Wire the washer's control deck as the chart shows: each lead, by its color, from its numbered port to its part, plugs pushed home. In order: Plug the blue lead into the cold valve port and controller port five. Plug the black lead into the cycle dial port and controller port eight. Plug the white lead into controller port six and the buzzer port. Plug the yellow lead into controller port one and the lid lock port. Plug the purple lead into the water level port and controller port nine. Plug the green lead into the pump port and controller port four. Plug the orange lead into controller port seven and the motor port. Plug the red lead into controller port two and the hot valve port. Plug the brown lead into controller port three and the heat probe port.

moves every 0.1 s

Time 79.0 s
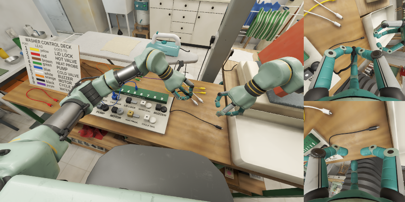C551 R575617322473596503518508402034t500475633i522512633m479512633e634561265 L540608343569571491571430492007t500510646i512493644m491494646e437587323

R515526468495512471500 Lt500475484i476516481m526521476
R508522482497507483500
R503514492
hold
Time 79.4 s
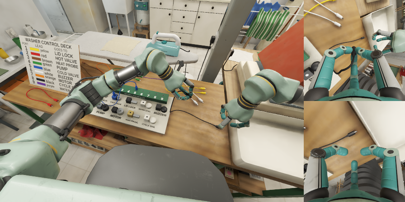C551 R581625314499600500507500400034t500475633i522512633m479512633e634561267 L540609343569571491571430492007t500510646i512493644m491494646e437587322

hold
R498499498
hold
hold
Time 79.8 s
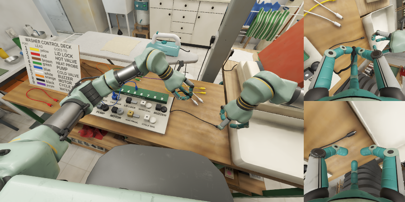C551 R580626313500600500508500400034t500475633i522512633m479512633e633561267 L540609343569571491571430492007t500510646i512493644m491494646e437587322

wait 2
R500503501500504499500t500499500i501501500m499501500
R501508503500510499500
R502517507500520500500
R504524510500529500500
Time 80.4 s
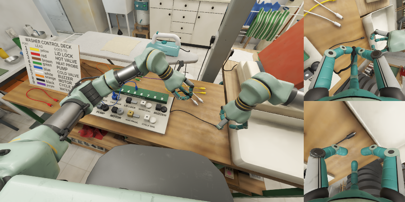C551 R581628315500600500498500400036t500474633i523513633m478513633e633563268 L540608343569571491571430492007t500510646i512493644m491494646e437587323

R505530512500534500500
R505532512500535500500
R504532509500529500500
R503529506501521500500t500505500i496498500m504497500
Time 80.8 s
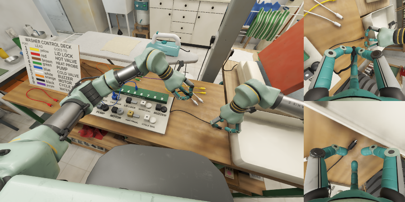C551 R583639319500600499460499408036t500474633i523513633m478513633e631570268 L540609343569572491571430492007t500510646i512493644m491494646e437587322

R501525503501512499500t500506500i495497500
R500521501m505497500
R499514500t500503500i495497500m505497500 Lt499475484i477516482
R499508499500500500500t500503500i495497500m505497500
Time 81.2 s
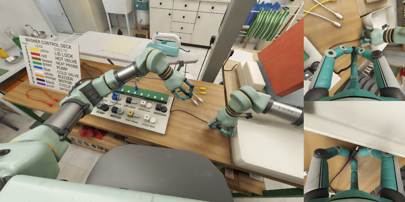C551 R583647320500600500451500413024t500480633i518510633m483510633e630575269 L540608343569571491571430492007t500510646i512493644m491494646e437587322

R499503499t500503500i495497500m505497500
Rt500504500i495497500m505497500
Rt500500499i499499499m501499499
Rt500502498i497498497m503498497
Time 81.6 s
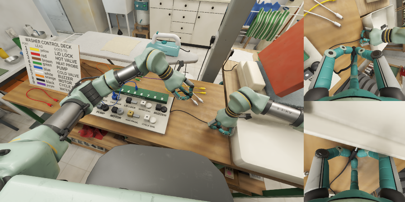C551 R583648320500600500451500413017t500482633i513508633m487508633e630575269 L540608343569571491571430492007t500510646i512493644m492494646e437587322

R499499499t500504497i495497496m505497496
R497498500t500505497i494496496m507496496
R491497503t500504498i497498498m504496497
R484497508i499498500m502496498 Lt499475484m525522476
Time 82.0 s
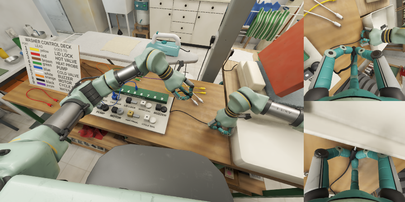C551 R583648320500600500451500413012t500482632i510506630m490508631e629575269 L540609343569572491571430492007t500510646i512493644m492494646e437587322

R475497513i500499501
R470497516t500503498i500499500m501497499
R471498515t500501499m501499499
R476498512t500499500i500500499m500501500
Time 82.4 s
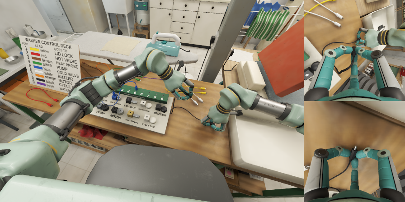C551 R574648325500600500451500413013t500481632i510506631m489508632e624577277 L540609343569571491571430492007t500510646i512493644m491495646e437587322

R485499507t500498500i502501499m498501500
R491498503t500497500i503502500m497502500
Rt500496500i504502500m496502500
R498497499t500492500i510506501m490505500
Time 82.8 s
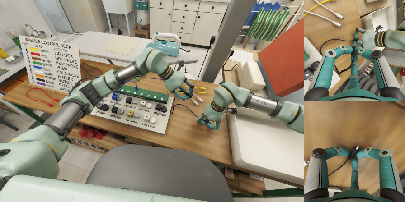C551 R570648327500600500451500413020t500478633i513508631m487510632e621578280 L540609343569571491571430492007t500510646i512493644m491495646e437587322

R499492499i510505501
R499484499500499500500t500499500i505502502m495501501
R499472498500494500500i502501501m498500501 Lt499475484i477516483m525521477
R498462497500486500500
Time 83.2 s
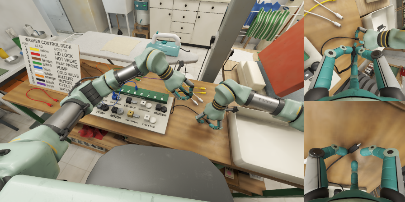C551 R570644327500600500452500412034t500474633i521512632m479512632e622576280 L540609343569571491571430492007t500510646i512493644m491494646e437587322

R498456493500474500500t500501500
R497455491500464500500
R497461490500464500500
R497470493500470500500
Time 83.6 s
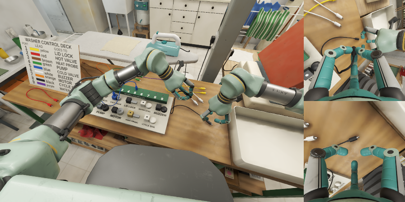C551 R570630325500600500485500401034t500475633i521513632m479512632e624566280 L540608343569571491571430492007t500510646i512493644m491494646e437587322

R498482495500482500500
hold
hold
hold
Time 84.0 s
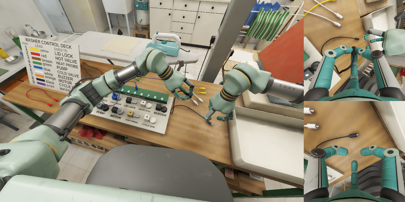C551 R570626324500600500501500400034t500475633i521513632m479512632e625562280 L540609343569571491571430492007t500510646i512493644m491494646e437587322

hold
hold
Lt499475484i478516484m525522477
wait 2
R502505500500504500500
R505512500500510500500 Lt499474483i477516482m526522475
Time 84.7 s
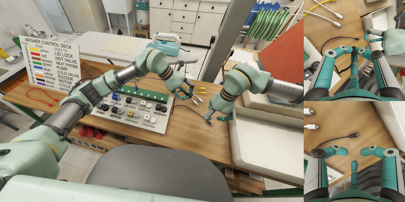C551 R570627324500600500499500400034t500475633i521513632m479512632e625562280 L540608343569571491571430492007t500511646i512493644m491495646e437587322

R512525501500519500500
R516533501500526500500t500501500i500499500
R516538501500526499500t500503499i497498499m503498499
R513537500500522499500t500503500i498499500m502498500
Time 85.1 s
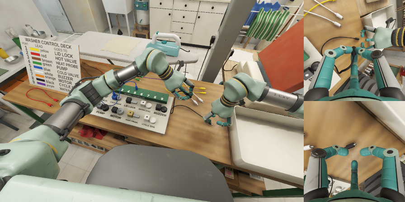C551 R575638325500600500472500404031t500476632i520511632m480512632e626569277 L540609343569572491571430492007t500510646i512493644m492495646e437587322

R507532500500513500500t500502499i498499499m502499499
R502527500t500502500i498499500m502499500
R500519500t500504500i496498500m504498500
R499513499
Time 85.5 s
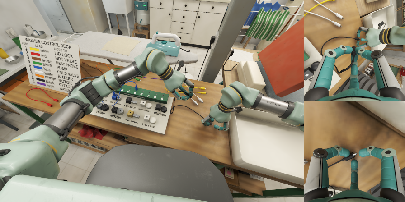C551 R576647325500600499464499407024t500480632i517510632m483510632e625575276 L540608343569571491571430492007t500510646i512493644m492495646e437587322

R499507499t500504501i496498501m504498501
Rt500503500i496498500m504498500
R499500499t500504500i496497500m504498500
Rt500504500i496497500m504497500
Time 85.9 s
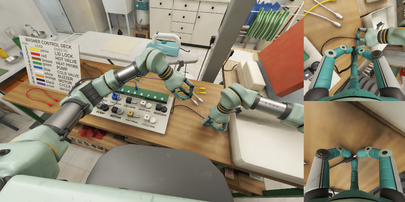C551 R576648325500600500464500407015t500484633i513508633m487508633e625576276 L540608343569571491571430492007t500510646i512493644m492495646e437587322

Rt500499500i500499500m500499500
Rt500501499i497499498m503498498
R499497499t500503497i495497496m506497496
R499491499t500505497i493497495m507496495 L499498499
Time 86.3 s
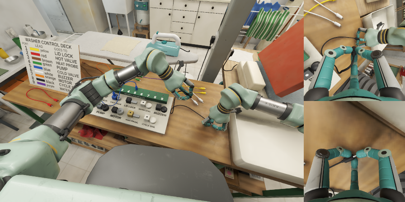C551 R576648325500600500464499407012t500484632i511506631m489507632e625576275 L540609343569571491571430492007t500510646i512493644m492495646e437587322

R499478499i495497496 L496495498501501501500
R497464500501499501500t500505498i496498498 L491491496502502503500
R493449503501495504500m504495497 L479481493505505509500
R486438506502491509500t500505497 L466471490508508515500
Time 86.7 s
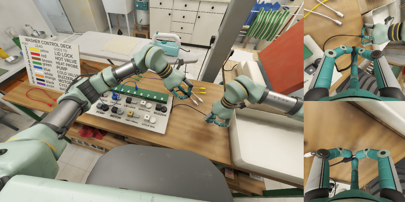C551 R575636325497600500467500406010t500485632i510506631m489507631e626571275 L537605342565575491574434487007t500510646i512493644m492495646e436584323

R480430511503486514500 L451465487512512521500t499474483i477516483
R475426513504482518500 L440468483514516526500
R471429516506479521500 L432481481514519530500t499474483
R469436517508477523500 L429496480513521533500t499474483
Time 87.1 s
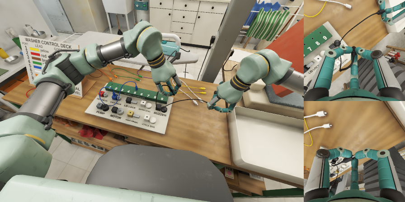C551 R567613330477597503487500401010t500485632i509506630m489507631e628563276 L517597337539592496585462464007t500510646i512493644m492495646e428563327

R465456520511475525500t500505497i498498499m504494497 L431515481510521532500t499474483i478516483
R462478521514474527500 L437530483507520530500t499474482m525523475
R460500523517474528500 L450540486504516524500t499474482e493494499
R461513523519475528500 L464543490503512518500t499474482
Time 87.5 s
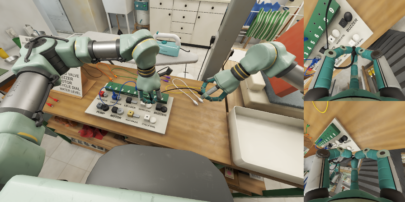C551 R553605338447584506515516402010t500485632i509506630m489507632e626565278 L496607332507600499582494444007t500511646i512494644m491495646e422551327

R467516519518480523500 L479541493t499474482
R476514513514486517500 L489536496501503505500t499474482
R486507506509493510500i499498500m504493496 L496528498t499474482
R493503502 L498520498t499474482
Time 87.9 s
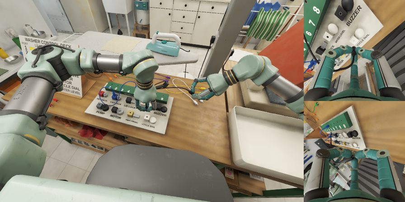C551 R545609342431572507526534410010t500485632i509505631m489507632e623576278 L492619331500600500580500440007t500511646i512494644m491495646e422556326

Lt499474482
L499504499t499474482
Lt499474482
Lt499474482
L499499499t499474482
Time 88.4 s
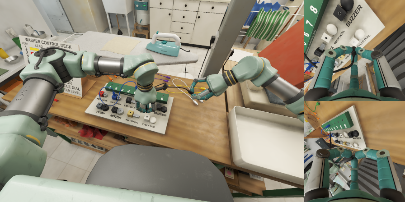C551 R545610343430571508525535410010t500485632i509505631m489507632e623577278 L492621331500600500580500440007t500511646i512494644m491495646e422558326

Lt499474482
Lt499474482
Lt499474482
Lt499474482
Rt500506496i500499500 Lt499474483m525523476
Lt499474483
Lt499474482
L499500499t499474482
L500503498t499474483
L500508498500500501500t499474483
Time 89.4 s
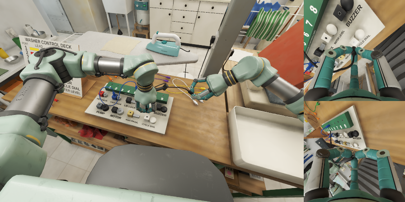C551 R545610343430571508525535410010t500485632i509505631m489507632e623577278 L492622331500600500580500440007t500511646i512494644m491495646e422558326

L500514498t499474483
L499517498t499474483
L499518498t499473483
L499517498t499473483
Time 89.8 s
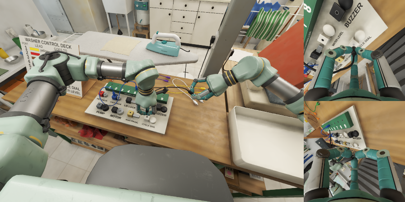C551 R545610343430571508525535410010t500485632i509505631m489507632e623577278 L492627331499600500580501440007t500511646i512494644m491495646e423562326

L499514499501500500500t499473482
L499512499t499473482
L499511499t499473482i479516484
L500511499t499473482m525522476
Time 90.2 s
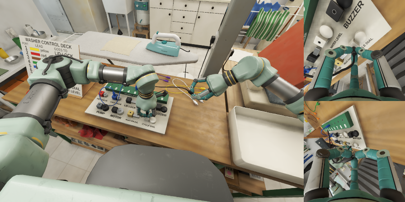C551 R545610343430571508525535410010t500485632i509505631m489507632e623577278 L492631331499600500580501440007t500511646i512494644m491495646e423564326

L499510499t499473482
L499509500t498473482
Lt500474483i473514480m529517475
Ri501499500m505493495
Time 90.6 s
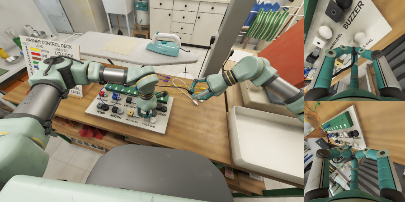C551 R545610343430571508525535410010t500485632i509505631m489507632e623577279 L492632331499600501580501440006t500511646i512494644m492495645e423565327

hold
L499505499
hold
hold
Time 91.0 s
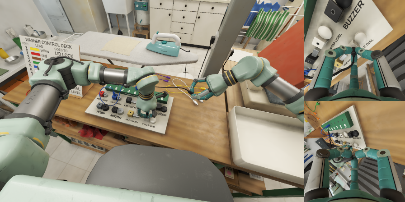C551 R545610343430571508525535410011t500485632i511505632m489507632e623577279 L492633331499600501580501440006t500510646i512493644m492494645e423565327

Lt500482489i481512487m522514484
L499504499t500494497i494504497m507504496
L499503499t500501500i501500500m499500500
L499502499t500502500i502499500m499499500
